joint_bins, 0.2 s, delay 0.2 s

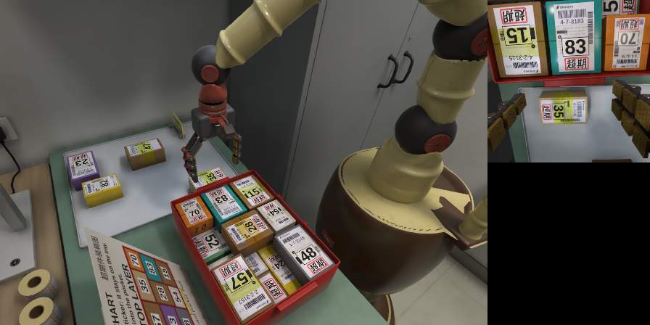R joints 19 4 30 98 1 48 59, 517 -164 163, -1 1 -100, 98 20 0, 115. Torso joints 157. Base. Camera 657 395 672, -28 -71 -65, -94 33 5

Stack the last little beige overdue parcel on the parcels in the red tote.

137 138 131 122 129 122 119 231 128 128 128 128
